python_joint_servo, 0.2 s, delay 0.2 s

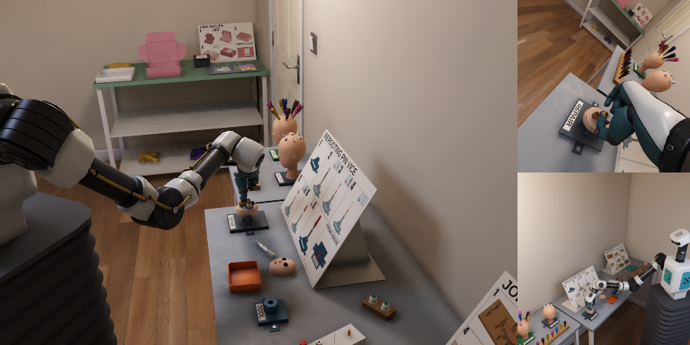R joints 38 8 67 31 -73 -39, 622 -229 91, 4 3 -100, 81 58 5, 12, tips 17 28 106, 17 66 107, 6 44 74, -10 40 66, -21 39 60. Torso joints 414. Base. Camera -492 -878 778, 80 42 -42, 45 -89 -4
arm.servo_j([0.655, 0.141, 1.167, 0.548, -1.272, -0.687])
arm.gripper.move(0.012)
arm.move_thumb(0.017, 0.028, 0.106)
arm.move_index(0.017, 0.066, 0.107)
arm.move_middle(0.006, 0.044, 0.074)
arm.move_ring(-0.010, 0.040, 0.066)
arm.move_little(-0.021, 0.039, 0.060)
torso.move(0.414)
base.move(0.000, 0.000, 0.000)

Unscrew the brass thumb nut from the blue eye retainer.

arm.servo_j([0.651, 0.139, 1.134, 0.551, -1.239, -0.706])
arm.move_middle(0.006, 0.044, 0.075)
